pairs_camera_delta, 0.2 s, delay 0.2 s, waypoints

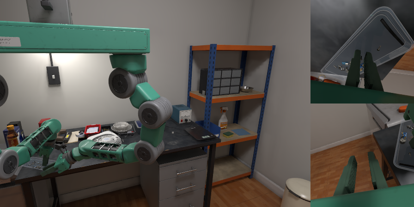R -565 346 888, -88 45 -13, -26 -26 93, 26. L -637 357 1024, -27 94 20, 23 27 -94, 10. Base. Camera 623, 0 -96 -27

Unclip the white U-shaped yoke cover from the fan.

L: position x=+1 y=-14 z=-4 rotation rx=+0.0 ry=+0.0 rz=-0.1 | base forward=+0 left=-1 turn_left=+0.0
